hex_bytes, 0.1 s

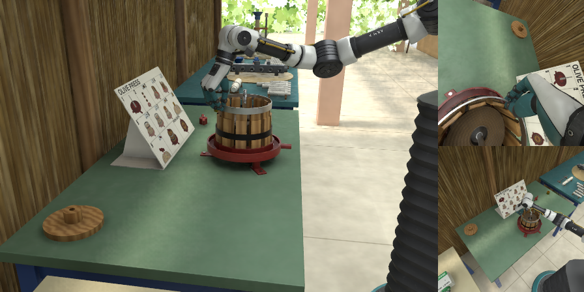R 6 357 1280, 19 96 20, -78 27 -56, 0, tips 15 39 124, 21 50 125, 5 51 125, -12 46 122, -27 49 110. Base. Camera 560, 0 36 93, 100 0 0

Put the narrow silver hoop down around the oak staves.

7FD80882A800800800FFF800800800800800800800800800800800800800800800800800800
